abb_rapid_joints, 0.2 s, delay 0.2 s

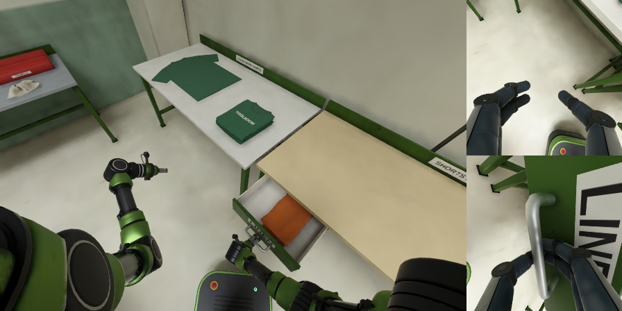R joints -53 -3 59 -19 -60 107, 353 -99 690, 59 -58 -56, 40 -38 83, 0, tips 0 -6 144, 12 2 145, -12 2 144. L joints 35 11 87 49 -93 56, 578 427 931, 51 6 -86, 13 -99 0, 43, tips 0 31 146, 12 -30 147, -12 -29 147. Torso joints 729. Base. Head 4 53. Camera 107 8 1727, 60 5 -80, 8 -100 0
T_ROB_R: MoveAbsJ [-53.1,-3.2,59.4,-18.6,-60.0,107.3], vmax, fine, tool0;
T_ROB_R: g_MoveTo 0.0;
T_ROB_R: Set_thumb [0.0,-6.3,144.1];
T_ROB_R: Set_index [11.5,2.1,144.5];
T_ROB_R: Set_middle [-11.5,2.1,144.5];
T_ROB_L: MoveAbsJ [35.0,11.4,87.0,49.1,-92.6,55.8], vmax, fine, tool0;
T_ROB_L: g_MoveTo 43.4;
T_ROB_L: Set_thumb [0.0,30.7,145.8];
T_ROB_L: Set_index [11.5,-30.1,147.0];
T_ROB_L: Set_middle [-11.5,-29.5,146.6];
Set_torso [729.3];
Set_base [0.0,0.0,0.0];
Set_head [4.4,52.8];

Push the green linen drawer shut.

T_ROB_R: MoveAbsJ [-35.8,-3.1,59.6,-19.5,-55.4,90.9], vmax, fine, tool0;
T_ROB_R: Set_thumb [0.0,8.1,137.1];
T_ROB_R: Set_index [11.5,-4.0,141.2];
T_ROB_R: Set_middle [-11.5,-4.2,141.3];
T_ROB_L: MoveAbsJ [34.9,11.4,86.9,49.1,-92.5,55.8], vmax, fine, tool0;
T_ROB_L: g_MoveTo 44.0;
T_ROB_L: Set_thumb [0.0,31.2,145.7];
T_ROB_L: Set_index [11.5,-30.4,146.6];
T_ROB_L: Set_middle [-11.5,-30.0,147.0];
